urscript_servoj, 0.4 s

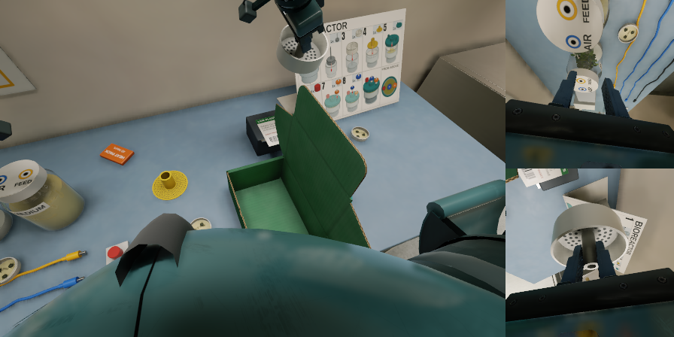R joints 114 40 -110 94 -106 92 -41, 562 -287 1172, 35 -44 -83, 94 12 33, 20. L joints 115 57 -124 101 -104 90 -59, 481 408 1082, 9 47 -88, -98 20 0, 40. Torso joints 495. Base. Head -18 54. Camera 99 -23 1414, 56 -18 -80, -31 -95 0
servoj([1.9827, 0.6942, -1.9152, 1.6340, -1.8447, 1.6090, -0.7231]) # right
rq_move(208) # right
servoj([2.0000, 0.9863, -2.1584, 1.7614, -1.8164, 1.5633, -1.0334]) # left
rq_move(161) # left
set_torso([0.495])
set_base([0.000, 0.000, 0.0000])
set_head([-0.3144, 0.9350])

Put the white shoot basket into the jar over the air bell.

servoj([1.9363, 0.4403, -1.8725, 1.6134, -1.8652, 1.6693, -0.4660]) # right
rq_move(255) # right
